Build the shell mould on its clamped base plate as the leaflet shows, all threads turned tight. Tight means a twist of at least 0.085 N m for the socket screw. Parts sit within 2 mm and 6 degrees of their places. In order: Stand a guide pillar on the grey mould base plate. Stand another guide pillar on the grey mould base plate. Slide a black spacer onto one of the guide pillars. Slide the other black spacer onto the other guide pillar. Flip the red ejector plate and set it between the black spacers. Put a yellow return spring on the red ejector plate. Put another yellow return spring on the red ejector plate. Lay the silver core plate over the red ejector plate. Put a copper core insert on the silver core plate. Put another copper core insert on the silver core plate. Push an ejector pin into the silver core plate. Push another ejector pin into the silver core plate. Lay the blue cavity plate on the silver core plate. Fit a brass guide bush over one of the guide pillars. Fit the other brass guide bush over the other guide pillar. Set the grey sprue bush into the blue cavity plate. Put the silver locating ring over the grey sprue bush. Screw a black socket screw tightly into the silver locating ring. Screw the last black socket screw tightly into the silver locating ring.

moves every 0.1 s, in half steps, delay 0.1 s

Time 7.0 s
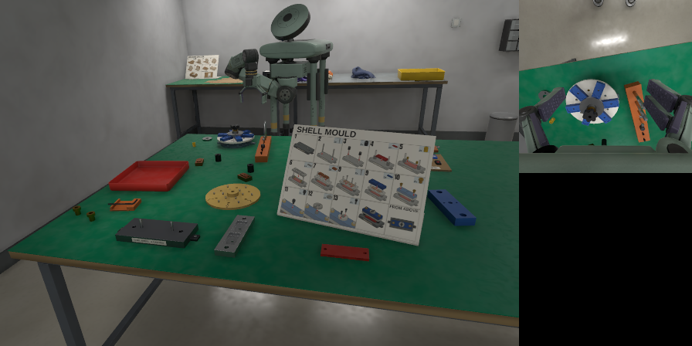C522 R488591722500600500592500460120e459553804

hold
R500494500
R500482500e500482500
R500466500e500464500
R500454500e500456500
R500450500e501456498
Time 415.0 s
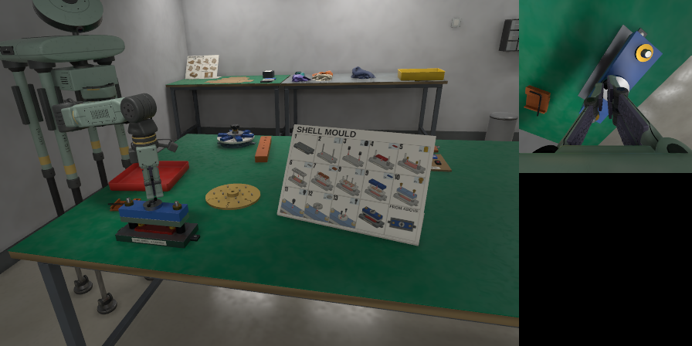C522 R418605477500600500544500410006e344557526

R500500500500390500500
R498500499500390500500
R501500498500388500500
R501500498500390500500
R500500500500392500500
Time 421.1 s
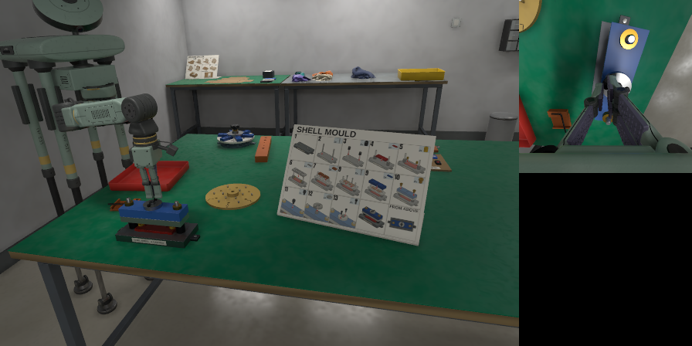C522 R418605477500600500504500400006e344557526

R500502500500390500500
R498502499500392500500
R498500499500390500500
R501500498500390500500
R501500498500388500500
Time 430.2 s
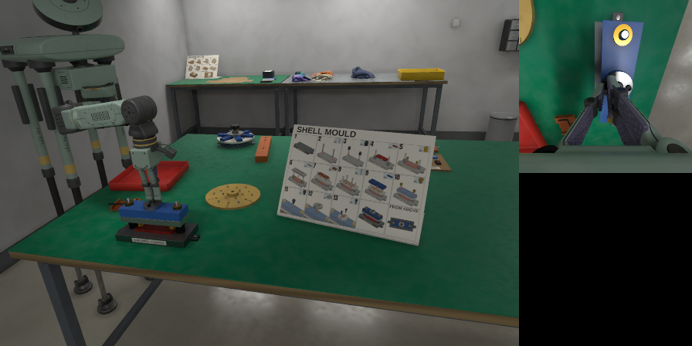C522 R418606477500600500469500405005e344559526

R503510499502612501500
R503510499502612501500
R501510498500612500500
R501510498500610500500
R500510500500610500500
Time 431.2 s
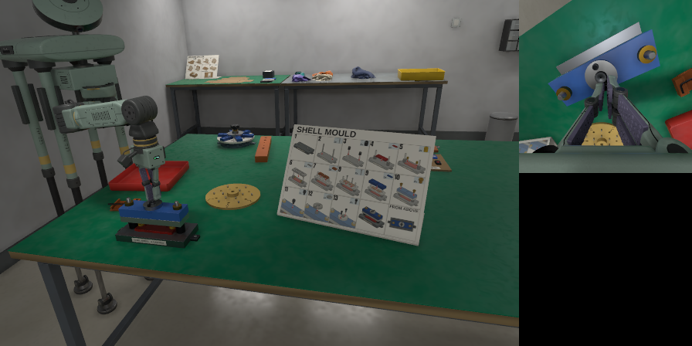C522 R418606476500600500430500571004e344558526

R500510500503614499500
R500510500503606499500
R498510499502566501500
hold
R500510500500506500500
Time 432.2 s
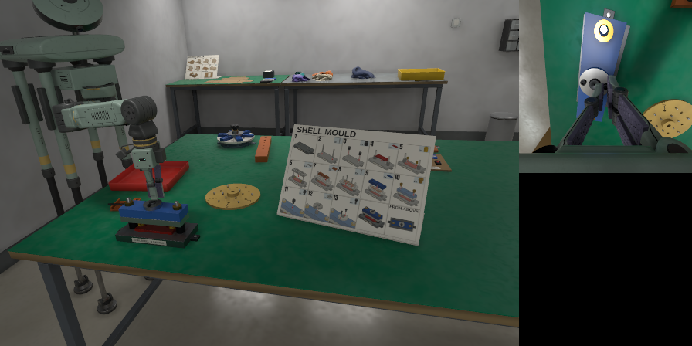C522 R418606476500600500504500600005e344558526

R501494503500464500500
R501498503500438500500
R504500505500418500500
R503500506500410500500
R503500506500408500500
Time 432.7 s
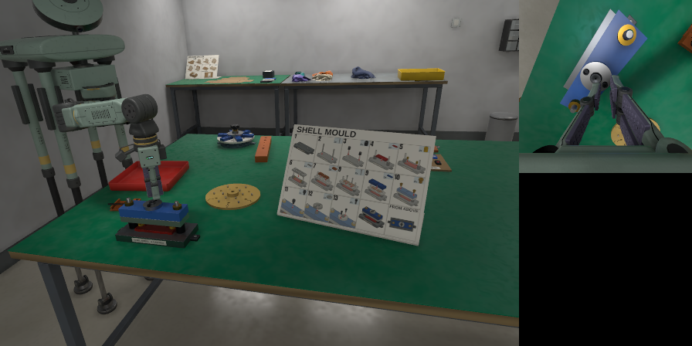C522 R419605477500600500454500589015e344557526

R503500504500424500500
R501502503500446500500
R501506503500472500500
R500512500500490500500
R500510500
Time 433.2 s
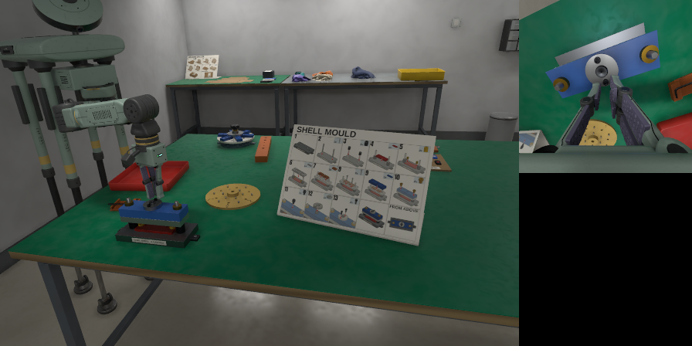C522 R419606478500600500416500554015e344558526

R500506500
hold
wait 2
R500500500500500500485
hold
hold
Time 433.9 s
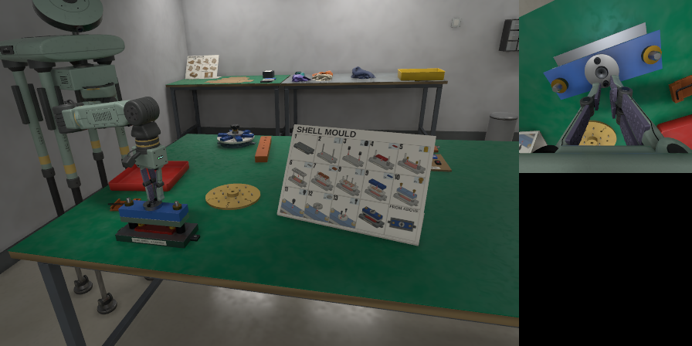C522 R419607478500600500416500554014e344558526

hold
hold
hold
R501500498500506500500
R501500498500518500500
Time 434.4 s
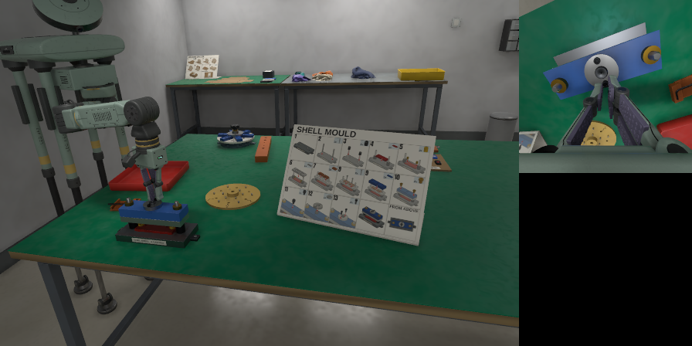C522 R419607478500600500416500554008e344558526

R501500498500526500500
R501500498498528499500
R501500498500524500500
R501502498500518500500
R501502498500512500500
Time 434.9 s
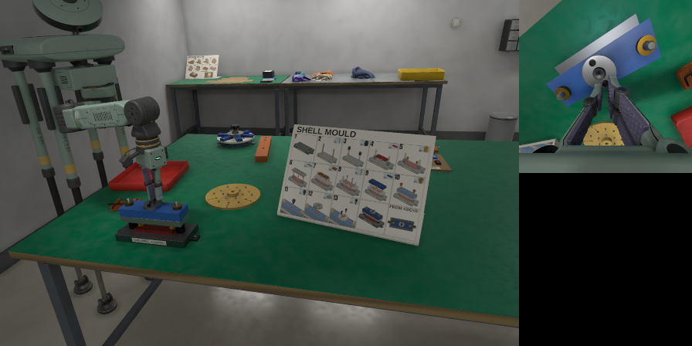C522 R420607478500600500429500571008e344558526

R501502498500510500500
R501502498500510500500
R500502500498510499500
R500502500498510499500
R499502497500510500500
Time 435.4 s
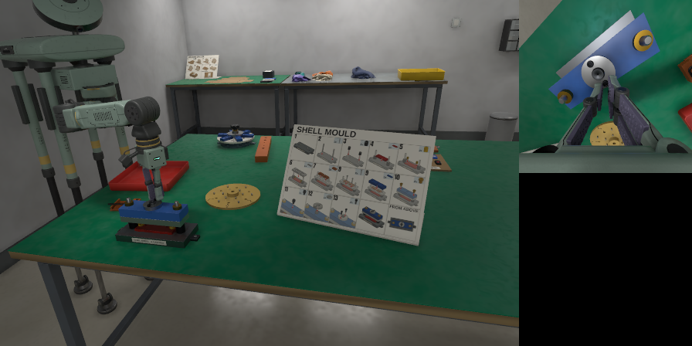C522 R420607478500600500436501577008e344558526

R499502497502510501500
R499502497500510500500
R500502500500510500500
R498502499500510500500
R498502499500512500500
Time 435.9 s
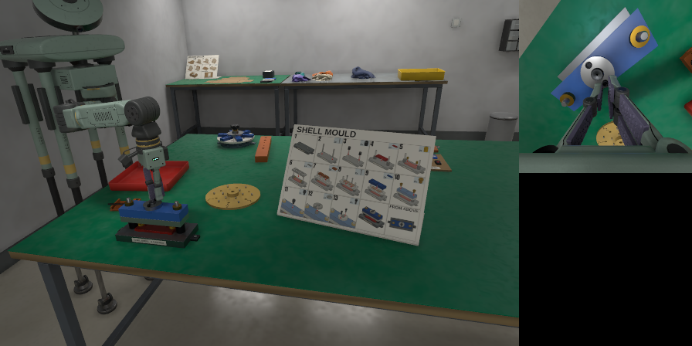C522 R420607478500600500443500582008e345558526

R499502497500518500500
R499502497500518500500
hold
R498502499
hold
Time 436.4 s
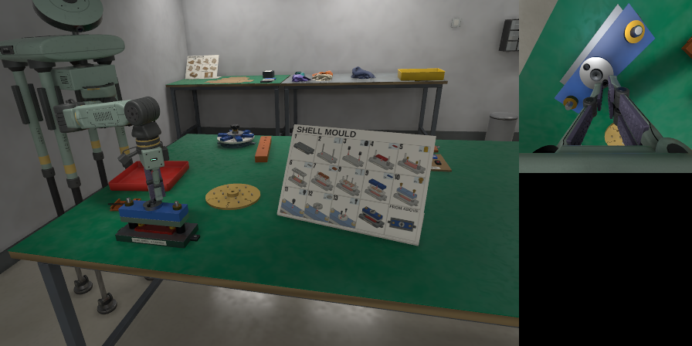C522 R420607477501600500453500588008e345558526

hold
R498502499499500502510
R498502499499500502506
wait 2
R500498500
hold
R500494500
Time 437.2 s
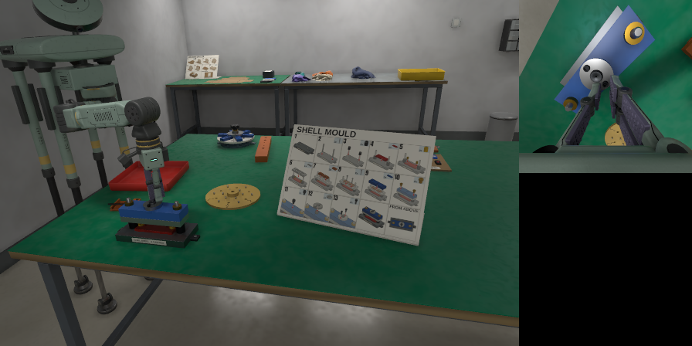C522 R420607477500600500453500588014e345558526

R500490500
R499488502500492500500
R499492502500480500500
R499498502500464500500
R499500502500446500500
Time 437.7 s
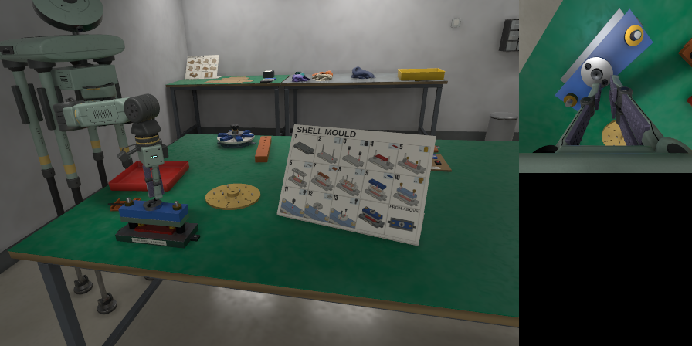C522 R420605477500600500447500585014e345557527

R499500502500444500500
R497500501500452500500
R497504501500470500500
R499510502500486500500
R502512501
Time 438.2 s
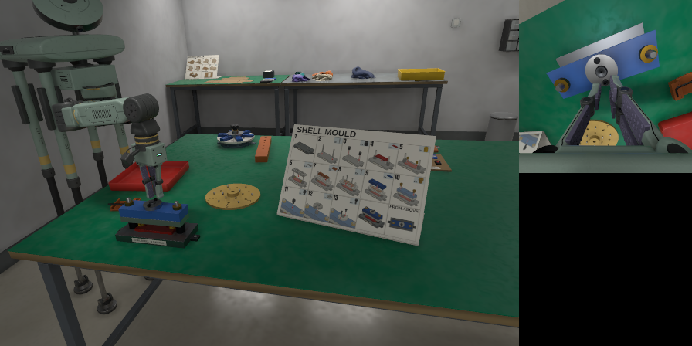C522 R419605478500600500417500555014e344557526

R500510500
R500504500
hold
hold
R500500500500500500486
hold
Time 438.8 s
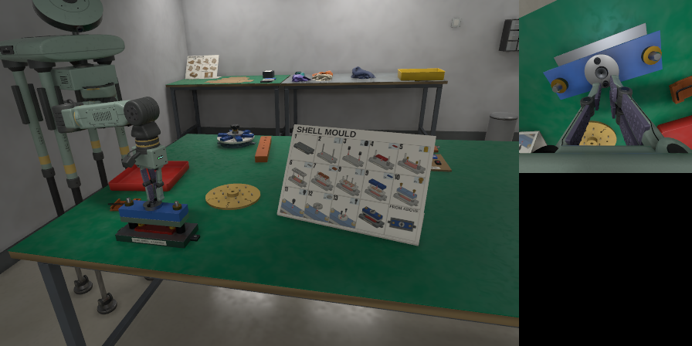C522 R419607478500600500416500554014e344558526

hold
hold
hold
hold
R500500500500506500500
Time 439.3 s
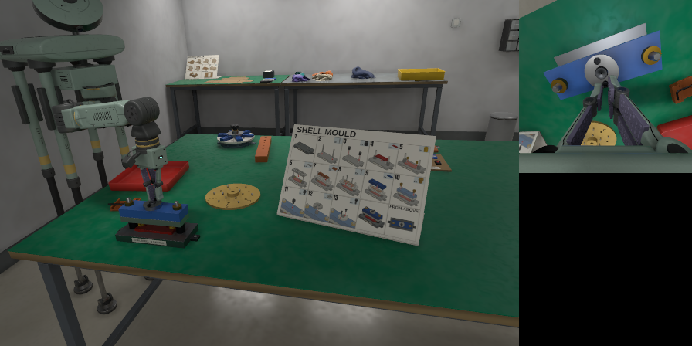C522 R419607478500600500416500554008e344558526

R502500501500518500500
R503500499500526500500
R503500499502528501500e505508503
R501500498500528500500
R501502498500528500500
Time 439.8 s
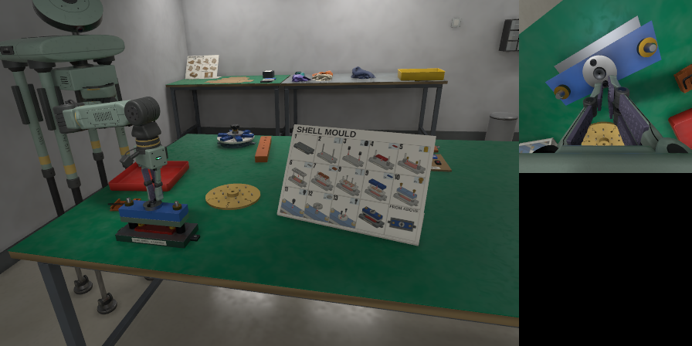C522 R420607478500600500428500569008e344558526

R501502498500524500500
R501502498500516500500
R500502500500512500500
R500502500500510500500
R498502499500510500500
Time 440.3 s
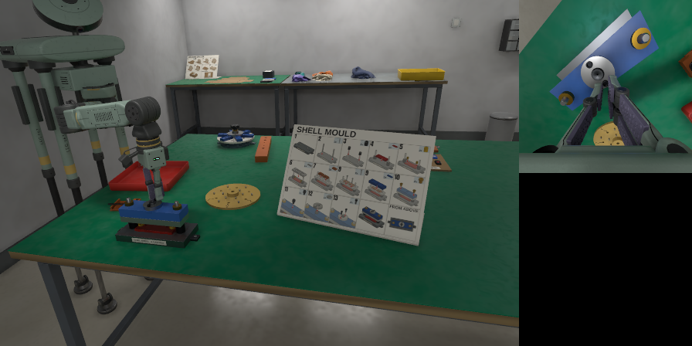C522 R420607478500600500440500580008e345559527

R498502499500510500500
R498502499500514500500
R499502497500518500500
R499502497500516500500
R498502499500510500500
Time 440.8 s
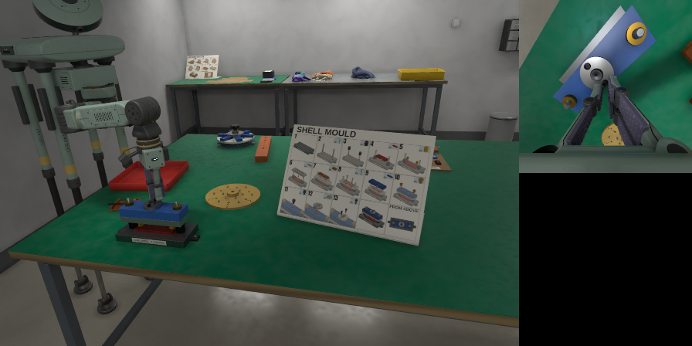C522 R420607477500600500450500587008e345559527

hold
hold
R500500500
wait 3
R500500500500500500510
R498500499500500500506
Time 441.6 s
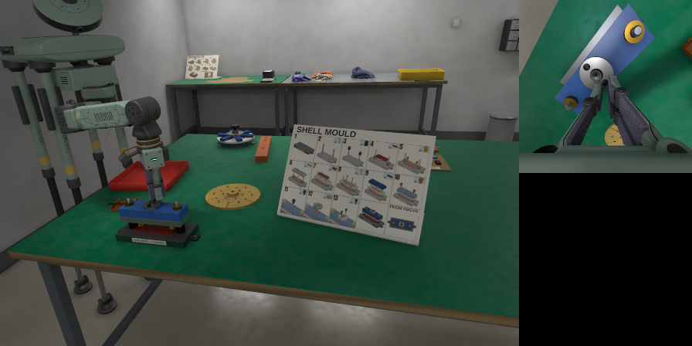C522 R420607477500600500453500588008e345558527

hold
hold
R500500500
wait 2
R500494500
R500488500
R500488500500490500500
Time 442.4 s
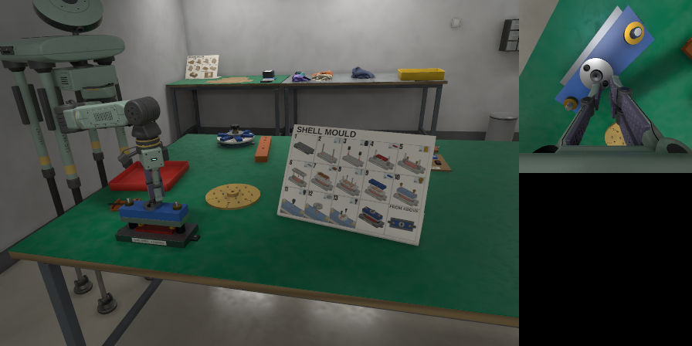C522 R420607477500600500453500588014e345558527

R499496502500476500500
R498500504500456500500
R496500503500442500500
R497500501500446500500
R499500502500458500500
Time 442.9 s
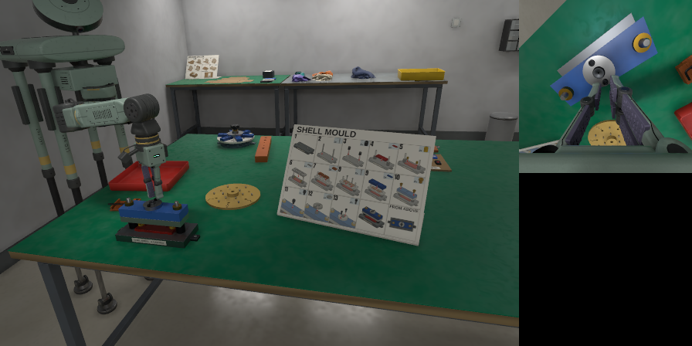C522 R420605478500600500429500570014e344558526

R499504502500476500500
R500510500
R500512500
R500508500
R500504500500500500500
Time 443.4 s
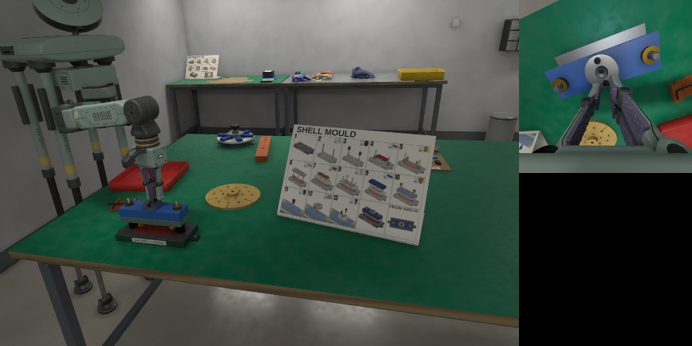C522 R419607478500600500416500554014e344558526

hold
hold
R500500500500500500486
hold
hold
hold
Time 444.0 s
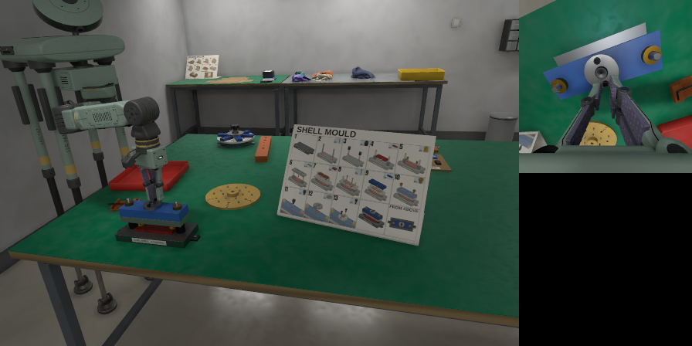C522 R419607478500600500416500554011e344559526

hold
hold
hold
R500500500500508500500
R501500498500520500500
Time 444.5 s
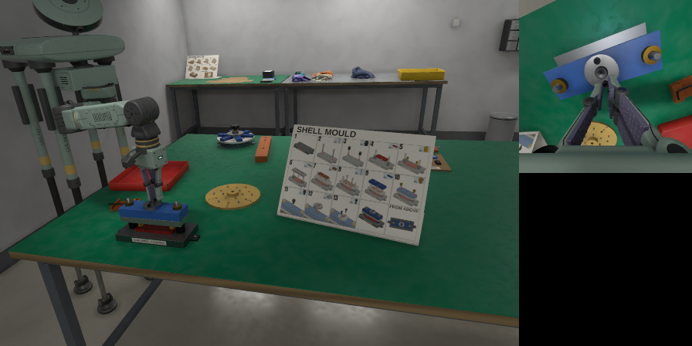C522 R419607478500600500416500554008e344559526

R501500498500528500500
R501500498500528500500
R501500498500528500500
R501500498500528500500
R501500498500522500500
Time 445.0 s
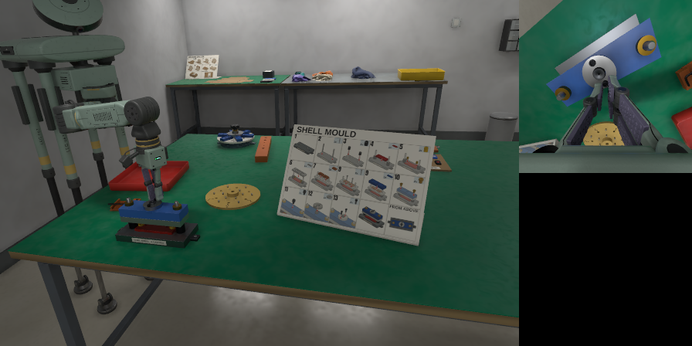C522 R420607478500600500430500572008e344558526

R501502498500514500500
R500502500500510500500
R500502500500510500500
R498502499500510500500
R498502499500510500500
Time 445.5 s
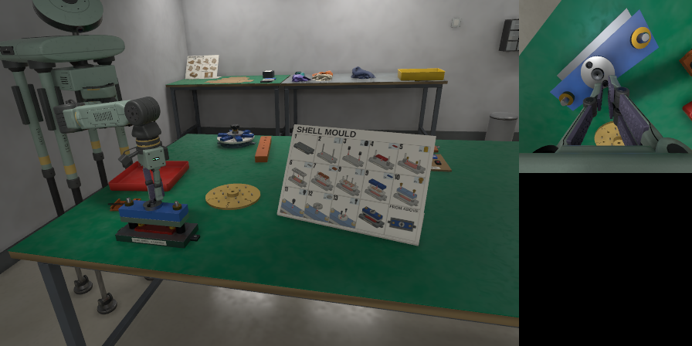C522 R420607478500600500441500581008e345558526

R499502497500514500500
R499502497500520500500
R498502499500516500500
R498502499
hold
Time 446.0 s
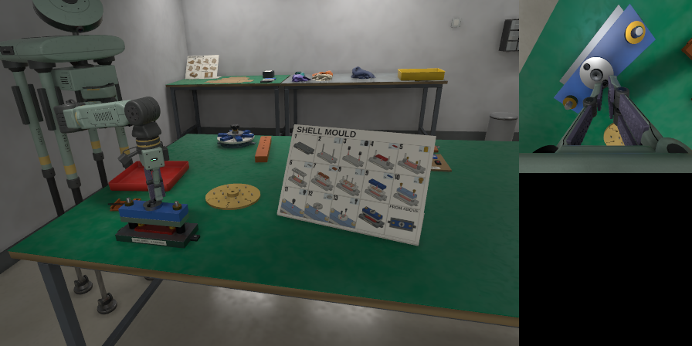C522 R420607477501600500452500588008e345558527

hold
R498502499500500500510
R498500499500500500506
hold
hold
hold
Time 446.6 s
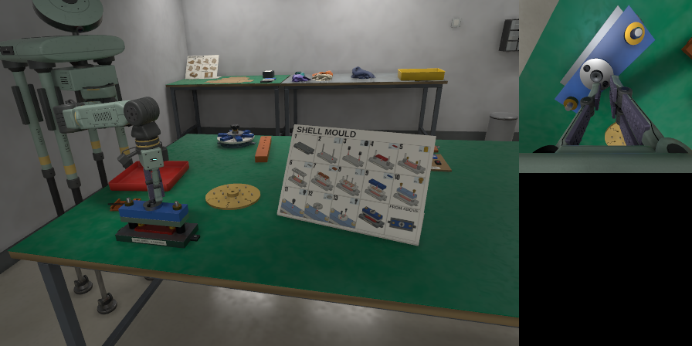C522 R420607477501600500453500588014e345558526

hold
R500498500
R500490500
R500486500500496500500
R499492502500484500500
R499498502499468502500
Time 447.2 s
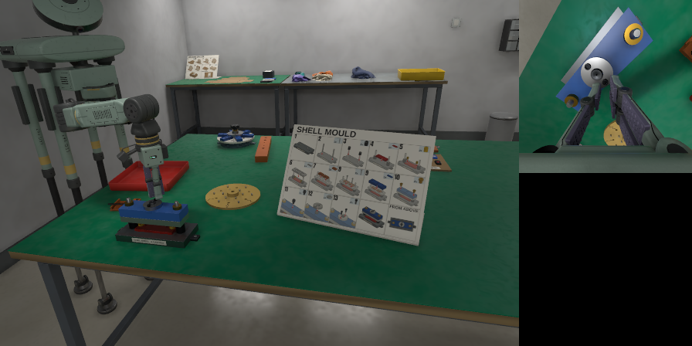C522 R420605477501600500450500587014e345557527

R497500501499450502500
R499500502500442500500
R496500503500450500500
R499502502500466500500
R500508500
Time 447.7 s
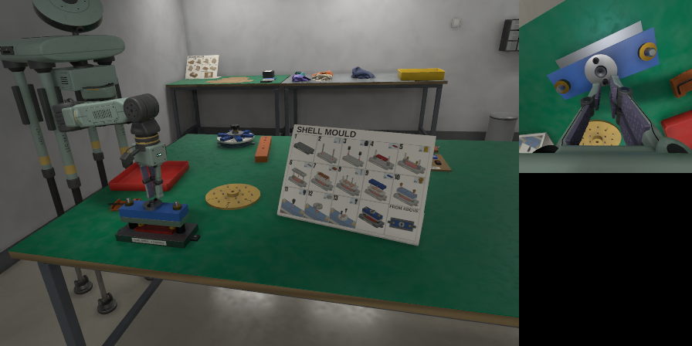C522 R419605478500600499418500558014e344557526

R500512500500496500500
R500510500
R500506500
hold
hold
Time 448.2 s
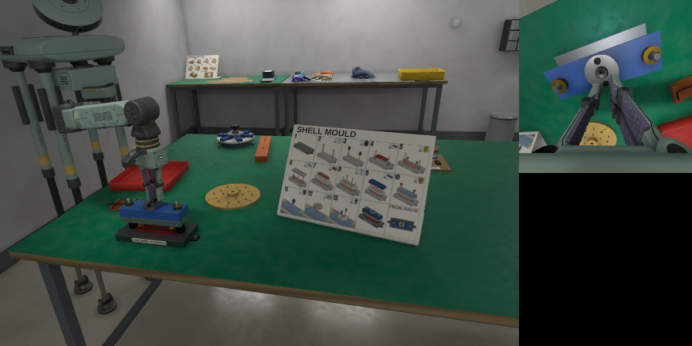C522 R419607478500600499416500554014e344558526

hold
R500500500500500500486
hold
hold
hold
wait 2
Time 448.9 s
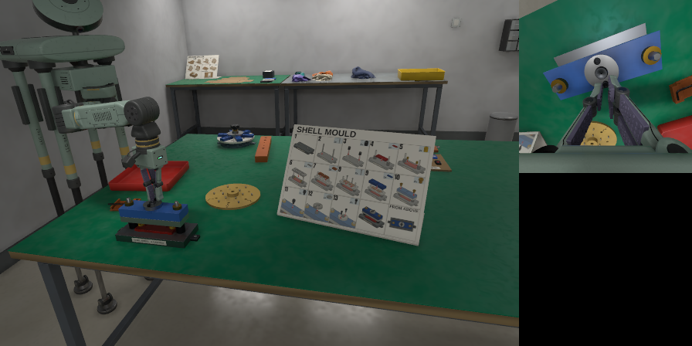C522 R419607478500600499416500554008e344558526

R500500500500504500500
R500500500500514500500
R503500499500524500500
R503500499502528501500
R503500499500528500500
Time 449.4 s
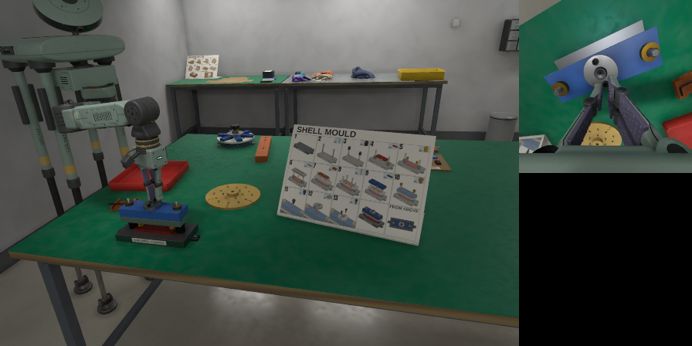C522 R419607478500600499422500562008e344558526

R501500498501528498500
R501500498501526498500
R501500498500520500500
R500502500500512500500
R500502500500510500500
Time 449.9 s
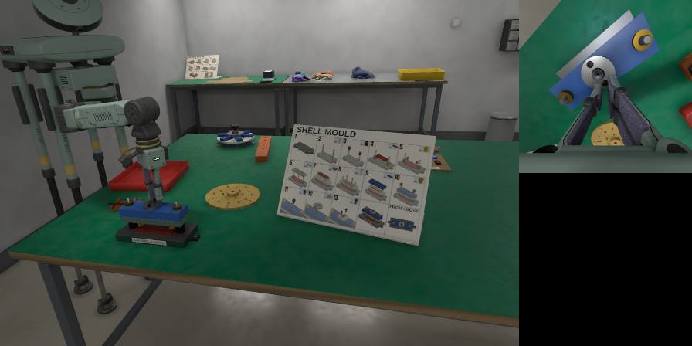C522 R420607478500600500438500578008e345558527

R500502500500510500500
R500502500500510500500
R498502499500512500500
R499502497500516500500
R499502497500518500500
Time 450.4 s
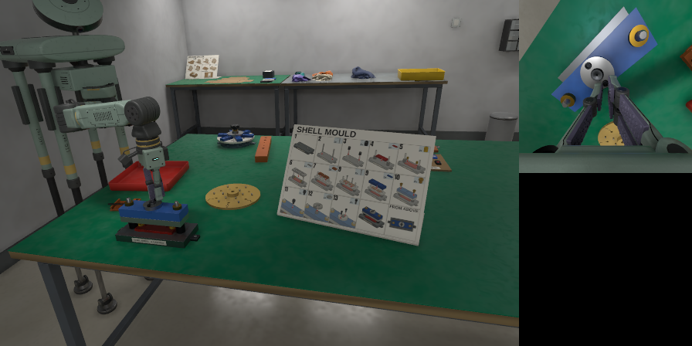C522 R420607477500600500446500584008e345558527

hold
R498502499
hold
hold
R498502499499502502510
R498500499499502502506
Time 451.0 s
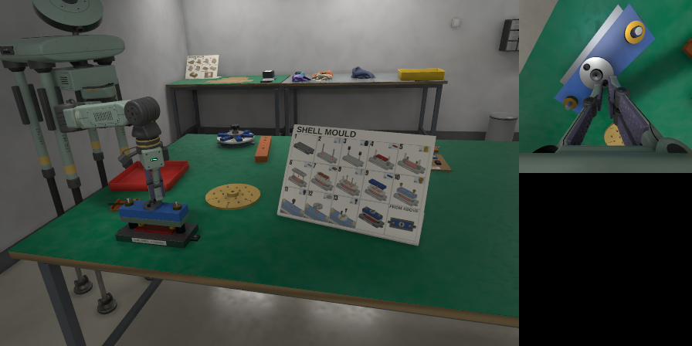C522 R420607477501600500452500588008e345558527

R498500499500500500500
hold
hold
hold
R498498499
R494492494
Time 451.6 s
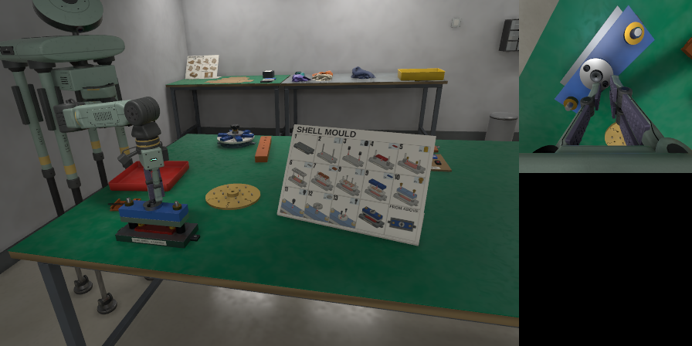C522 R420607477500600500453500588014e345558527

R490488493500482500500
R494492494500438500500
R498496499500402500493
R502500501500386500500
R502500501500386500500
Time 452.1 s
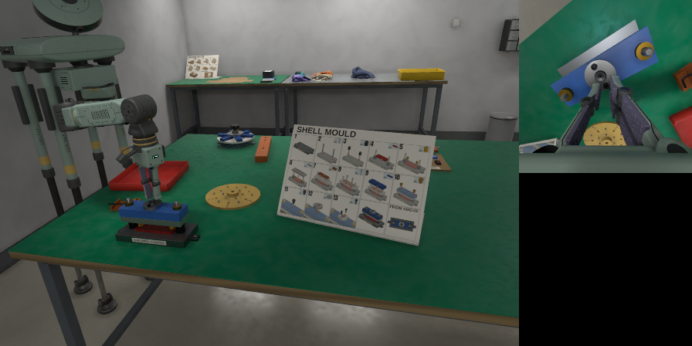C522 R419605476500600500421500561014e344557527

R502500501500384500500
R499500502500384500500
R499500502500384500500
R499500502500382500500
R499500502500386500500
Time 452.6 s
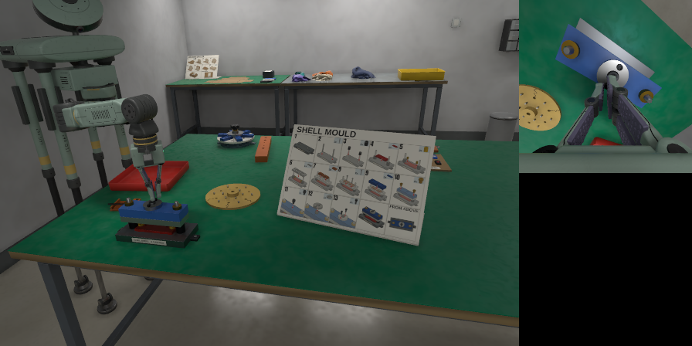C522 R419605477500600500409500459005e345557527

R498500499500386500500e498512499
R498500499500384500500
R500502500500382500500
R500500500500384500500
R498500499500384500500
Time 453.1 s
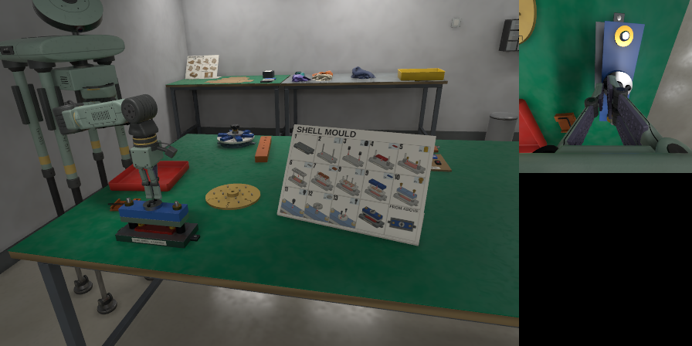C522 R418605477500600500493500400005e344559526

R498500499500384500500
R500502500500402500500
R500510500500446500500
R500514500
R500510500
